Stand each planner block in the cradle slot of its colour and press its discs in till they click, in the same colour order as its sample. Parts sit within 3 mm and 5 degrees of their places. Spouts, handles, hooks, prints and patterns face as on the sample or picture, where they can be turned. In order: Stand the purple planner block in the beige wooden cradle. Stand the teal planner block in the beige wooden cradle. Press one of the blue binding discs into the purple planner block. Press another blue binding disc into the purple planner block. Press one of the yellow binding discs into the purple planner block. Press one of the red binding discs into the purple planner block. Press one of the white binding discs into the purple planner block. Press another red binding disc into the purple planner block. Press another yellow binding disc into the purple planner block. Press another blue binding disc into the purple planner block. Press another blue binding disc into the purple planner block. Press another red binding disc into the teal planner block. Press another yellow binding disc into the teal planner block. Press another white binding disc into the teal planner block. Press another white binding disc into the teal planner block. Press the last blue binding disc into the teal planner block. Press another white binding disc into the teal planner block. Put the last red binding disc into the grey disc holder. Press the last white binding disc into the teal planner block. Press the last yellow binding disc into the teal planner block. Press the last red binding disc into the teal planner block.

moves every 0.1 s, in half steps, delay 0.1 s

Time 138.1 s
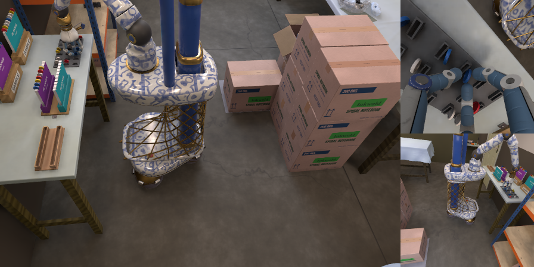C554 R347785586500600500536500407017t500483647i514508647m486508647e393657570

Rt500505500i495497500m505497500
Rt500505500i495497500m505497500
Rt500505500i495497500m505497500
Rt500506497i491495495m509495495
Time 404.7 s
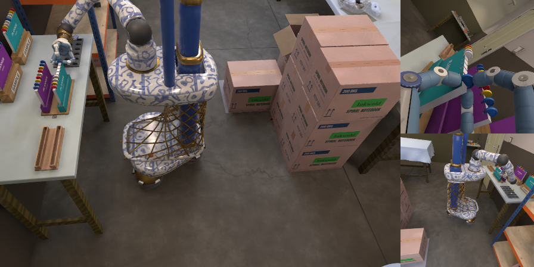C554 R350756532513501401412453488019t500482632i515508632m485508632e400700609

Ri502501500m498501500
Ri501501501
Rt500495500i505503501m494504500
hold
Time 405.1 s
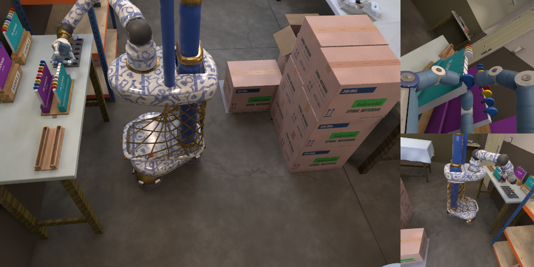C554 R350756532513501401412453488023t500480632i517509632m483509632e400700609

Ri504503500
hold
Ri501501500
hold
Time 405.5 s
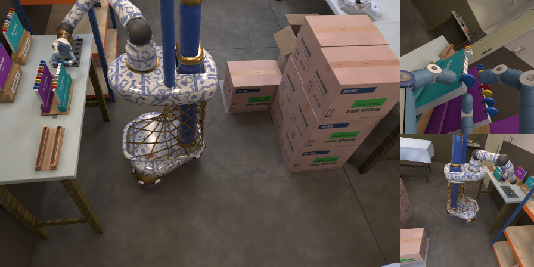C554 R350756532513501401412453488035t500474632i522513633m477513632e400700609

hold
R502500501
R500500512
R498500524
R495500532
R494500534
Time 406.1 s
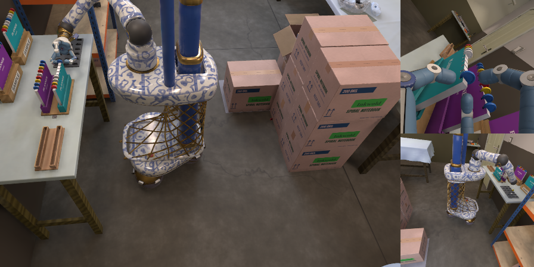C554 R349756535513501401412453488035t500474632i522513633m477513632e400701609

R496496535
R497494533
R496492523502498504500
R496492511508494507500
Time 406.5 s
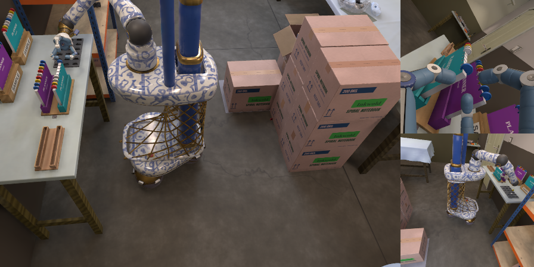C554 R349755542513501401413453488035t500474632i522513633m477513632e401701610

R498490503514490512500
R499492502519488515500
R499492502522486517500
R499490502524484518500
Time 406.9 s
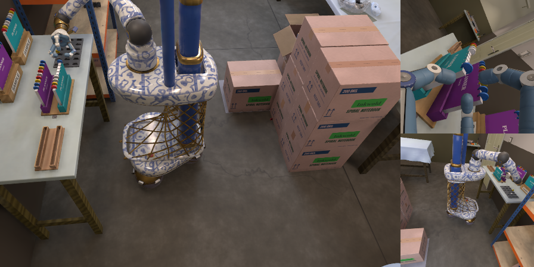C554 R348754543520513403418447476035t500474632i522513633m477513632e400696608

R500488500525482521500
R498486499527482522500
R499486497528482520500
R500486496528482520500
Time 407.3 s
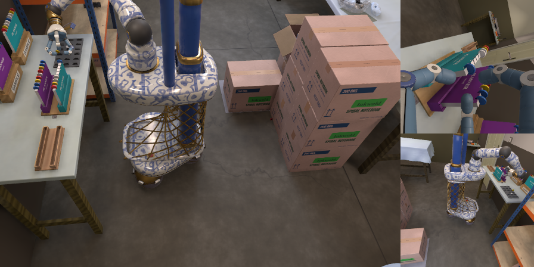C554 R348752543528534410431442457035t500474632i522513633m477513632e399686603

R500486496528482520500
R499484497527482522500
R500484496527482522500
R500484496528484520500
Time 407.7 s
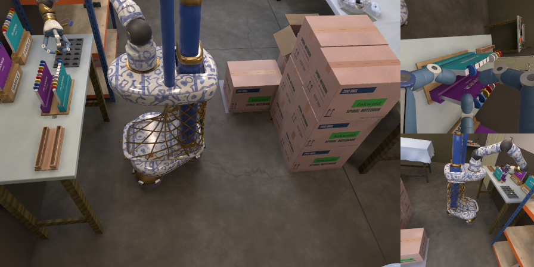C554 R348750543532555423447443437035t500474632i522513633m477513632e399675597

R500484496528482520500
R500486496527482522500
R500486496527482522500
R502486497528482520500
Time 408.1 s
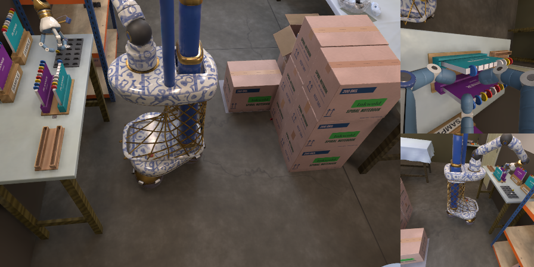C554 R348747542530574439464450421035t500474632i522513633m477513632e401664590

R501486494526482519500
R501488494526482519500
R501490494527484522500
R501490494527482522500
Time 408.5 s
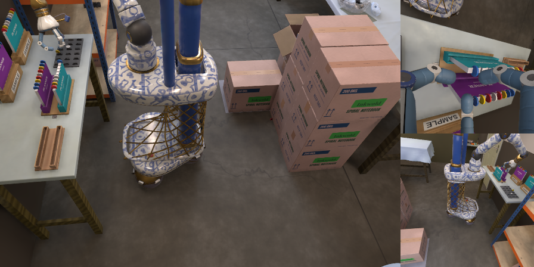C554 R349745542525587458481462409035t500474632i522513633m477513632e404655581

R504490493528482520500
R503490495528482520500
R501492494527484522500
R502492492525484521500
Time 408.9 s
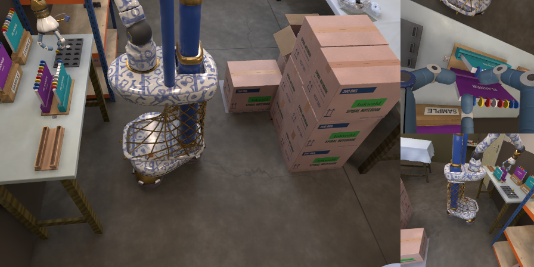C554 R349744541515597479498479402035t500474632i522513633m477513632e409646571

R502494492524484518500
R501494494522486517500
R503494490518490513500
R504494484511492509500
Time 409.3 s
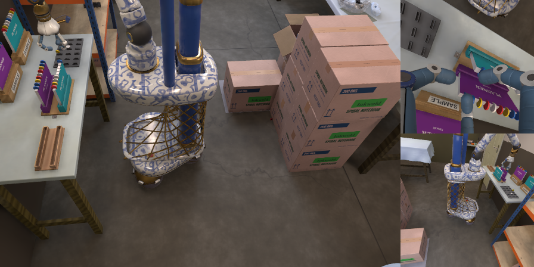C554 R349742540503600496510496401035t500474632i522513633m477513632e415640562

R504498472
R505502464
R505506464500500500500
R504508470
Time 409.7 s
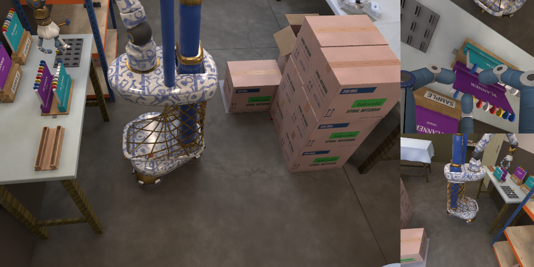C554 R350742534500600500513500401035t500474632i522513633m477513632e416638558

R503506483
R501502494500500500500
R500500500
hold
Ri501500500
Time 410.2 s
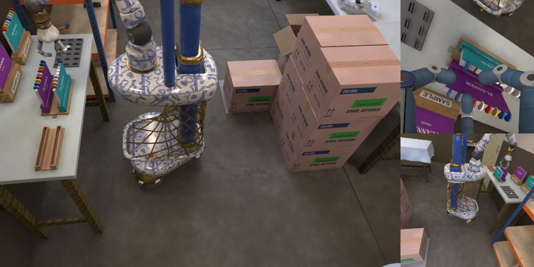C554 R350743531500600500513500401035t500474632i522513633m477513632e415639556

Rt500493506i506503506m495503506
Rt500481512i521512514m480512514
Rt500459515i533519515m467519515
Rt500454508i538522508m462522508
Rt500465502
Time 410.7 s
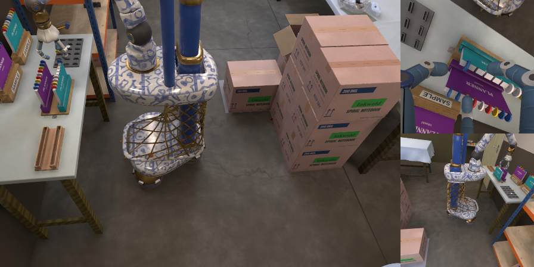C554 R350743531500600500513500401077t500454645i540523646m460523646e415639557

Rt500482498i518510498m482510498
hold
hold
R500504500t500505500i498499500m502499500
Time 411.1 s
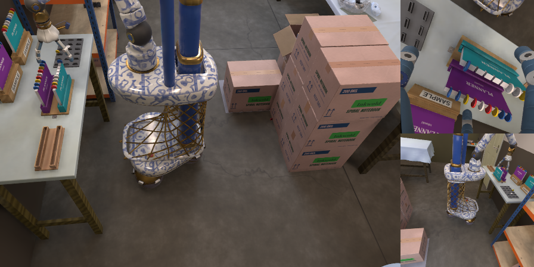C554 R350743531500600500513500401142t500419647i570540647m430540647e415639557

R500510500t500511500i492496500m508496500
R500512500t500513500i490495500m510495500
R500510500t500510499i491495499m509495499
R500506500t500506499i492495499m509495499
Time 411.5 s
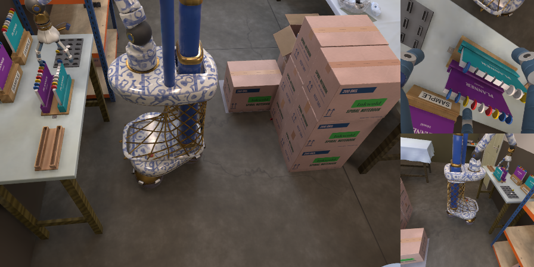C554 R350745531500600500513500401129t500429647i563537647m437537647e414639557

Rt500504500i491495500m509494500
Rt500504500i490494500m510494500
Rt500505500i490494500m511494500
Rt500507500i490494500m510494500
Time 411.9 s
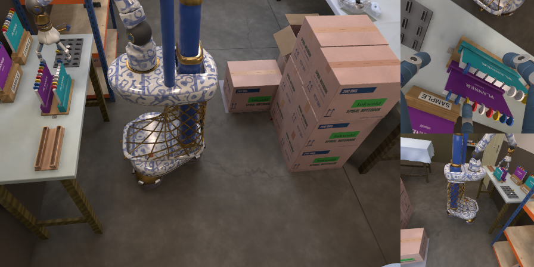C554 R350746531500600500513500401107t500436647i553530647m448530647e413639557

Rt500508500i490494500m510494500
Rt500508500i490494500m510494500
Rt500508500i490494500m510494500
Rt500508500i490494500m510494500
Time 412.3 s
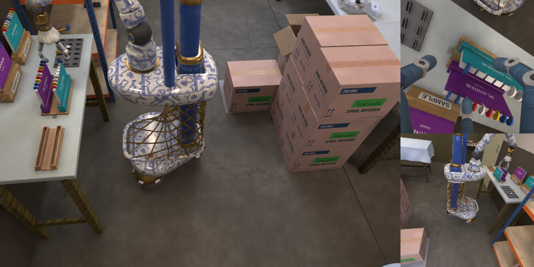C554 R350746531500600500513500401083t500445647i541523647m460523647e413639557

Rt500509500i489494500m510494500
Rt500512500i489494500m511494500
Rt500512500i489494500m511494500
Rt500512500i489494500m511494500
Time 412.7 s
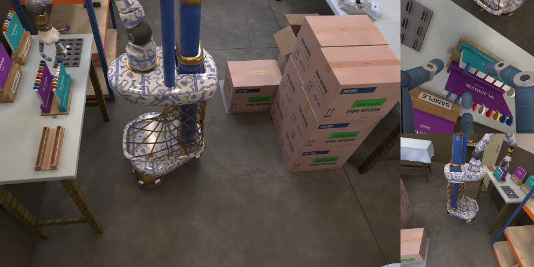C554 R350746531500600500513500401057t500456647i528516647m472516647e413639557

Rt500512500i490494500m509495500
Rt500512500i495497500m505497500
Rt500513500i496498500m504498500
Rt500503499i494497498m505497498
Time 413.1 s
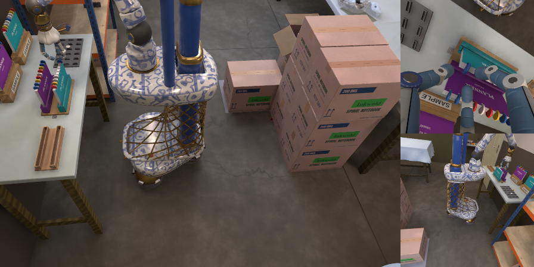C554 R350746531500600500513500401029t500472647i517510647m482510647e413639557

Rt500512494i482489490m518490490
Rt500504500i500500499m500501500
Rt500509497i493496496m508496496
Rt500513494i487493491m513492491
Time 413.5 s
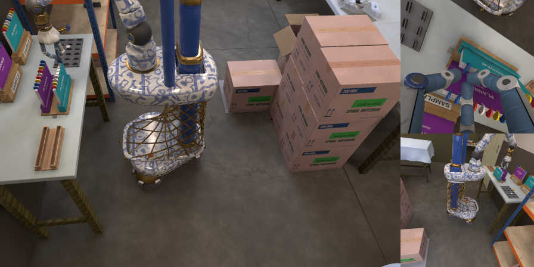C554 R350746531500600500513500401006t500484644i507504642m493504642e413639557

Rt500497502i505503503m495502503
Rt500493504i509506505m490506505
Rt500493504i509507505
hold
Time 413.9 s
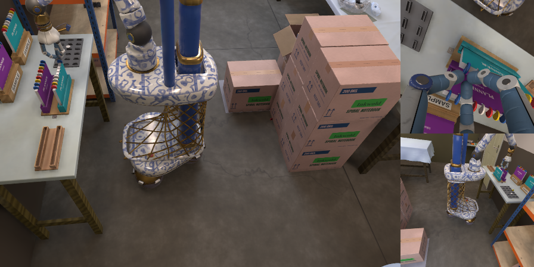C554 R350746531500600500513500401010t500484645i510505644m489505645e413639557

hold
R500514500
R500528500
R500534500
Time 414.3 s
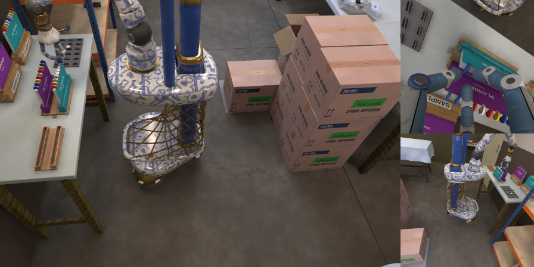C554 R350747531500600500513500401019t500482646i515509646m484509646e413640557

R500530500
R502518501
hold
R500500500
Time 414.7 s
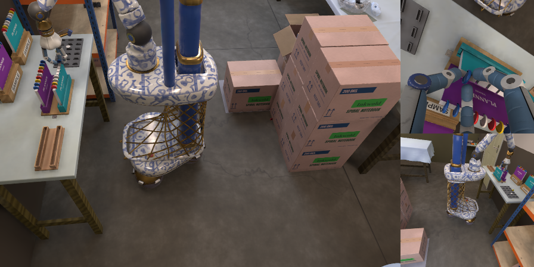C554 R350753531500600500513500401020t500482646i515509647m484509646e409642558

Rt500502500i498499500m502499500
Rt500504500i496497500m504498500
Rt500504500
Rt500504500i496497500m504498500
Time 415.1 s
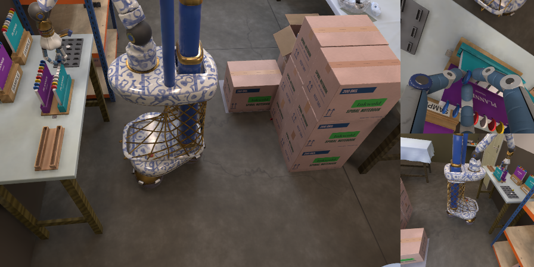C554 R350753531500600500513500401016t500484646i514508647m486508647e409642558

Rt500504500i495498500m504498500
Rt500504500i495498500m504498500
Rt500499500i499500500m505497500
Rt500499500m505497500
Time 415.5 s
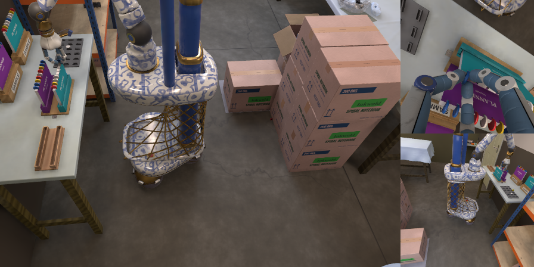C554 R350753531500600500513500401008t500488647i510506647m489506647e409641558

Rm506496499
Rt500506497i491494495m508495495
Rt500519490i476486483m523486482
Rt500529480i464479467m534480466
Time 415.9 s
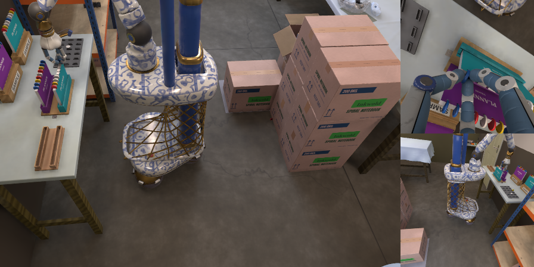C554 R350753531500600500513500401007t500487647i511506647m492505648e409641558

Rt500530478i461478461m537479460
Rm538479460
Rt500528480
Ri461479461
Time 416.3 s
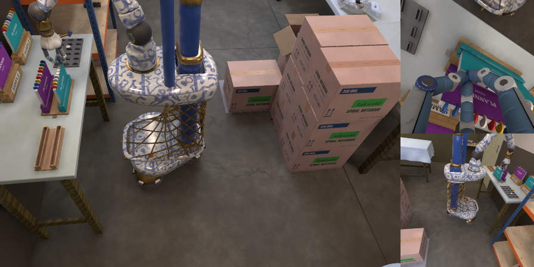C554 R350753531500600500513500401004t500491645i510505647m492504647e409642558

hold
R501498503
R501492503
R499486502
R500486500
hold
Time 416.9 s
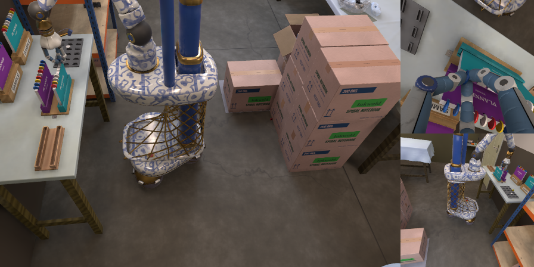C554 R350752531500600500513500401004t500491645i510505647m492504647e410641558

hold
hold
R499502502
R499506502
R500508500e493506508
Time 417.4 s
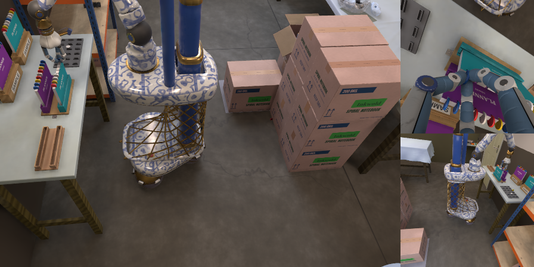C554 R350751531500600500513500401004t500491645i510505647m492504647e410641558

R500508500
hold
Rt500521486i467484473m532484472
Rt500508496i487494493m512494493
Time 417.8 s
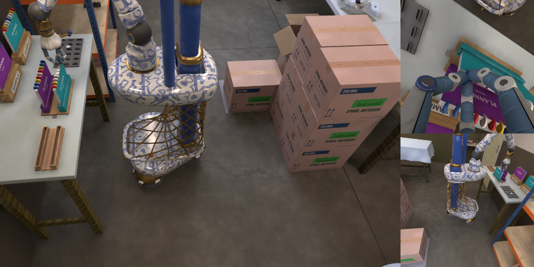C554 R350753531500600500513500401004t500491645i510505647m492504647e409642559

Rt500499500i501500500m499500500
Rt500499500i501500500m499500500
Rt500499500i502500500m498500500
Rt500499499i503501500m497500500
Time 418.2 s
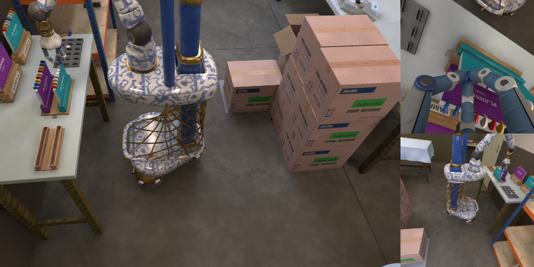C554 R350753531500600500513500401007t500488646i510506647m492506648e409642559

Rt500495500i507503500m493503500
Rt500493500i507503499m491504499
Rt500494501i503502500m493503499
Rt500498501i500501500m497501500
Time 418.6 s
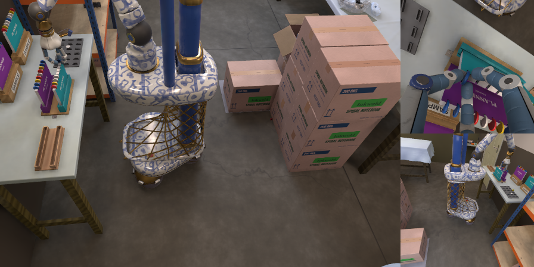C554 R350753531500600500513500401017t500484646i516508647m486508647e409642559

Rt500501501m501500500
R501500498m501500500
R501502498
hold
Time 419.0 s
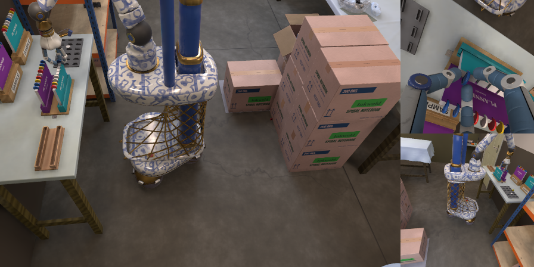C554 R350753531500600500513500401020t500482647i516509647m484509647e409642559

hold
hold
Rt500505500i495497500m505498500
hold
Rt500506500i495497500m505497500
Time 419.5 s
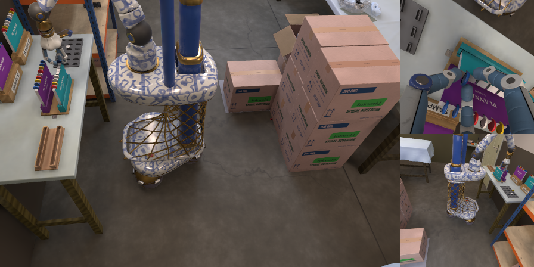C554 R350753531500600500513500401018t500483647i515509647m485509647e409642559

Rt500506500i495497500m505497500
Rt500501500i495497500m505497500
Ri499499499m505497499
Rm506496499
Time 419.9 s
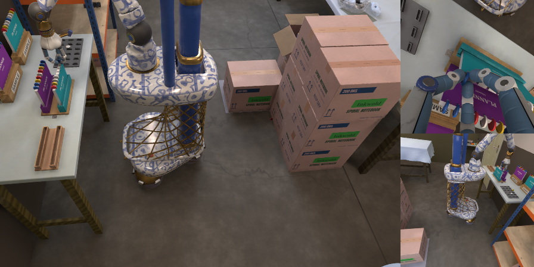C554 R350753531500600500513500401008t500488648i510506648m490507647e409642559

Rt500509496i490494494m509494494
Rt500522488i475485482m524486482
Rt500532479i463479467m535479466
Rt500534475i460478461m538478461
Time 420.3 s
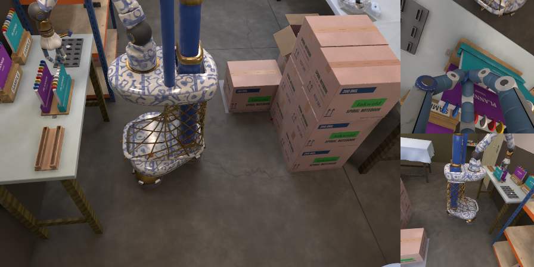C554 R350753531500600500513500401006t500488647i510505647m492505648e409642559

hold
Rt500531477
Rt500530478
hold
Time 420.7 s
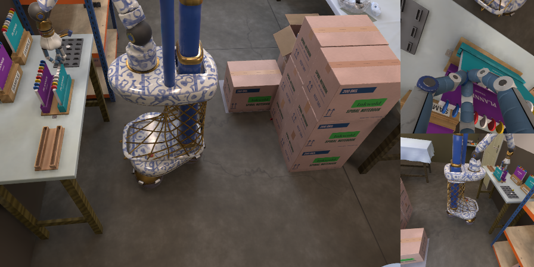C554 R350753531500600500513500401003t500491646i510504647m491505648e409642559

hold
R504500500
R506500501
R506500501t500528480i462480464m536480464
R505500503t500523485i467483473m531483473
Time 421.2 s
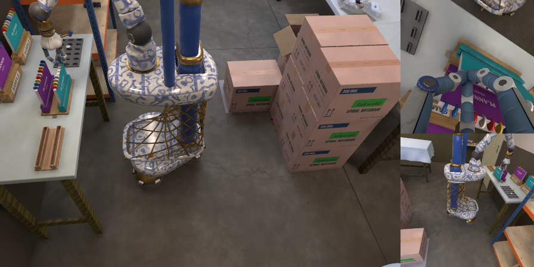C554 R351753531500600500513500401003t500491646i510504647m491505647e410642559

hold
Rt500526482i464481468m534481468
Rt500529479i462479463m537480463
Rt500530478i461479461m539479461
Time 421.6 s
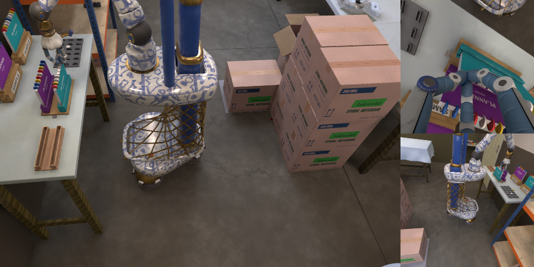C554 R351753531500600500513500401003t500491646i509504647m491504648e410641559

hold
hold
hold
hold
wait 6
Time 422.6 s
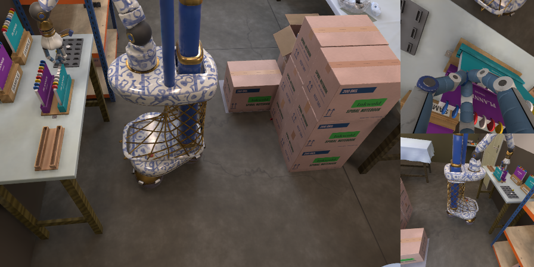C554 R351753531500600500513500401003t500491646i509504647m491504648e410641559

Rm539480460
hold
hold
hold
hold
hold
hold
hold
hold
hold
hold
Rm540481460
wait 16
Rt499529479i461478460m540482460
hold
hold
hold
hold
hold
Rt499525483i465481468m537486467
Rt499520488i471484477m531490476
Rt499514493i478488485m525494484
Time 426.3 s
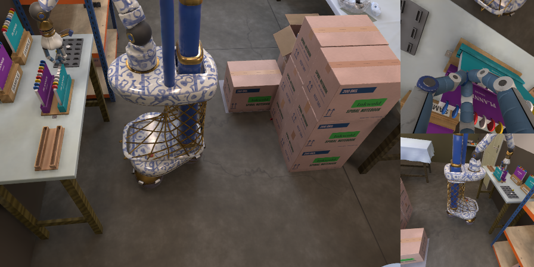C554 R351753531500600500513500401003t500491646i509504647m491505648e410641559

Rt499508496i484491490m519498489
Rt499506497i488492492m515498492
Rt499504498i490493494m512498494
Ri492494495m510498495
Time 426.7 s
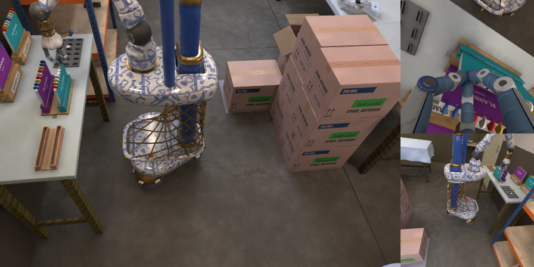C554 R351753531500600500512500401005t500490646i509505647m491506648e410641559

Rt500503499i494495496m507498496
R503500499t500503499i495496497m506498497
R503498499t500502499m505498497
R500498500i496496498m505498498
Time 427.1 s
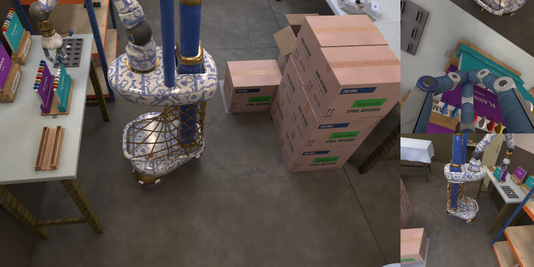C554 R351753531500600500513500401005t500489647i509505647m490506648e410641559

R500496500
Ri497497498m504498498
hold
Rm501498499
